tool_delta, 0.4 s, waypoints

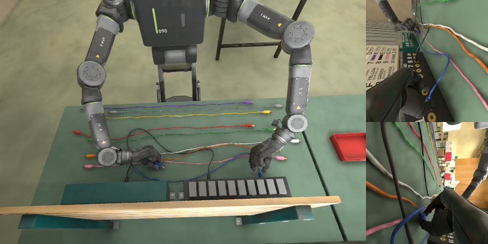R -133 794 249, 61 69 -39, 59 -7 81, 1, tips 15 35 124, 16 58 126, 7 44 67, -10 41 60, -21 40 54. L 283 748 208, -1 69 -72, 100 2 0, 9, tips 15 -29 124, 15 -64 125, 7 -43 74, -10 -40 66, -21 -39 60. Base. Camera 809, -3 87 50, 100 3 0

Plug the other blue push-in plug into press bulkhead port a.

R498489501508500499499t501505499i501493498m500500501r499500500l500499501 L500500500500500500499t500501500i499499500m500500500r500500499l500500500 B500500500
